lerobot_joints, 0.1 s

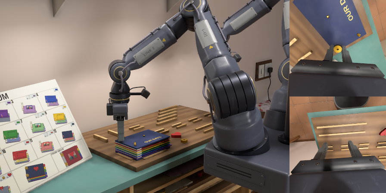R joints 2 19 9 114 -29 53 24, 398 -208 159, 0 0 -100, -1 100 0, 63. L joints -40 63 -79 107 55 55 -5, 440 287 80, 0 0 -100, -78 63 0, 24. Torso joints 580. Base. Camera -524 1078 519, 71 -67 -24, -69 -73 -2
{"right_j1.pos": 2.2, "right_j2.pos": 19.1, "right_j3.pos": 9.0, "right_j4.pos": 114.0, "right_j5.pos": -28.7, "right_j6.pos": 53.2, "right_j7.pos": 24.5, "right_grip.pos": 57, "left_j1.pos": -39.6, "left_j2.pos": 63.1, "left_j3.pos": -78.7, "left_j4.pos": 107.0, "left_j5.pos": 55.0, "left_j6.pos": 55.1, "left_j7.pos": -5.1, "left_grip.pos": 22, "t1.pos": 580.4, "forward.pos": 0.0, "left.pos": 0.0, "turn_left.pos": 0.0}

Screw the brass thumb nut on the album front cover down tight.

{"right_j1.pos": 2.2, "right_j2.pos": 19.0, "right_j3.pos": 9.0, "right_j4.pos": 114.0, "right_j5.pos": -28.8, "right_j6.pos": 53.2, "right_j7.pos": 24.5, "right_grip.pos": 57, "left_j1.pos": -38.0, "left_j2.pos": 57.6, "left_j3.pos": -73.4, "left_j4.pos": 107.1, "left_j5.pos": 48.2, "left_j6.pos": 50.5, "left_j7.pos": -31.3, "left_grip.pos": 0, "t1.pos": 580.4, "forward.pos": 0.1, "left.pos": 0.0, "turn_left.pos": 0.0}
